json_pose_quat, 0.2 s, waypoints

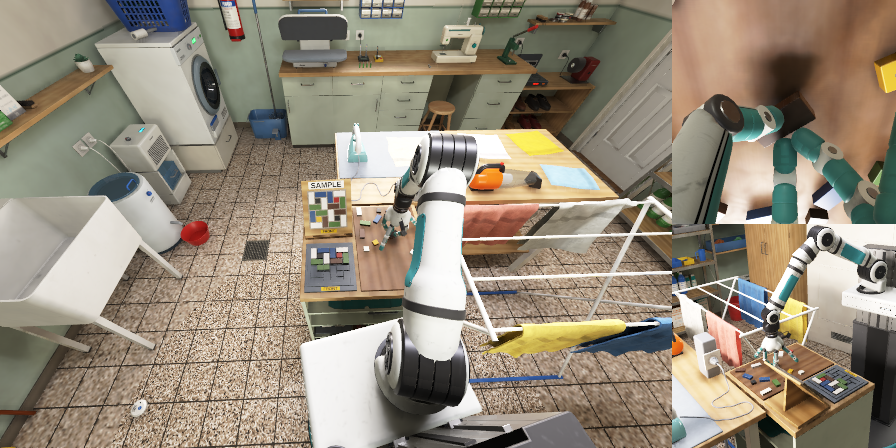R 580 -227 42, 0 0 -100, 92 40 0, 12, tips 0 -14 145, 105 -34 135, 8 12 145, -7 12 146, -105 -34 136. Base. Camera 18 167 885, 61 -15 -78, -24 -97 0
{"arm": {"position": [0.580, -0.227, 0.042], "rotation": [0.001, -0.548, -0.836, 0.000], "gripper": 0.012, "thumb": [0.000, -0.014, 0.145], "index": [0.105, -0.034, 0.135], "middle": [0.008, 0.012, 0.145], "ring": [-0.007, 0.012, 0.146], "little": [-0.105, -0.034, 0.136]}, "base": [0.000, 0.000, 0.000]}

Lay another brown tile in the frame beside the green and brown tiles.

{"arm": {"position": [0.571, -0.203, 0.060], "rotation": [0.002, -0.566, -0.824, 0.000], "gripper": 0.000, "thumb": [0.000, -0.006, 0.141], "index": [0.099, -0.032, 0.139], "middle": [0.005, 0.007, 0.142], "ring": [-0.003, 0.006, 0.142], "little": [-0.099, -0.032, 0.140]}}
